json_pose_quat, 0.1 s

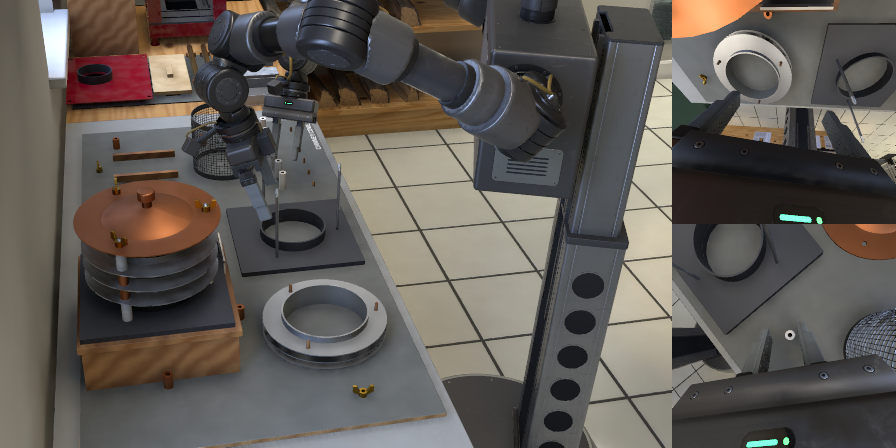R 526 -103 97, 5 48 -88, 99 -10 0, 34. L 483 301 230, -34 -4 -94, 12 -99 -1, 110. Base. Camera 215 1630 1019, 9 -84 -53, -99 -13 3
{"right": {"position": [0.526, -0.103, 0.097], "rotation": [0.168, -0.719, -0.649, -0.184], "gripper": 0.034}, "left": {"position": [0.483, 0.301, 0.230], "rotation": [0.008, 0.983, 0.060, -0.174], "gripper": 0.110}, "base": [0.000, 0.000, 0.000]}

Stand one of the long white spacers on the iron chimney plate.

{"right": {"position": [0.530, -0.106, 0.077], "rotation": [0.167, -0.735, -0.627, -0.197]}, "left": {"position": [0.484, 0.301, 0.229]}}
